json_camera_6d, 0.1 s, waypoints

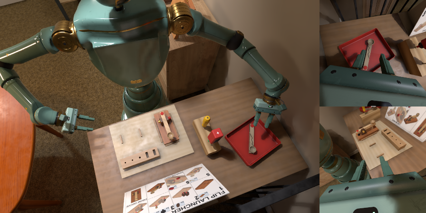R -335 87 965, 84 22 49, 0 91 -41, 41. L 489 85 955, -10 89 45, -98 -16 9, 42. Base. Camera 1078, -4 -41 -91
{"right": {"position": [-0.335, 0.087, 0.965], "rotation": [0.536, -0.342, -0.772, -0.001, 0.914, -0.406], "gripper": 0.041}, "left": {"position": [0.489, 0.085, 0.955], "rotation": [-0.154, 0.432, -0.889, -0.983, -0.158, 0.094], "gripper": 0.042}, "base": [0.000, 0.000, 0.000]}

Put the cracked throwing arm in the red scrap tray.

{"done": true}
